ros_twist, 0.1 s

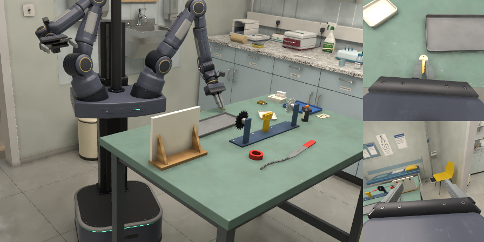R 251 -282 361, 96 27 -7, 26 -96 -12, 110. L 198 513 35, 57 20 -80, 32 -95 -1, 7. Base. Camera 2004 -383 712, -87 33 -36, 33 94 6

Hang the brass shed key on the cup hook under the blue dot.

right_twist: {linear: {x: -0.001, y: -0.004, z: -0.001}, angular: {x: 0.00, y: 0.00, z: 0.00}}
right_gripper: {position: 0.110}
left_twist: {linear: {x: 0.121, y: 0.100, z: 0.130}, angular: {x: 0.38, y: 0.10, z: -0.04}}
left_gripper: {position: 0.000}
cmd_vel: {linear: {x: 0.000, y: 0.000}, angular: {z: 0.00}}
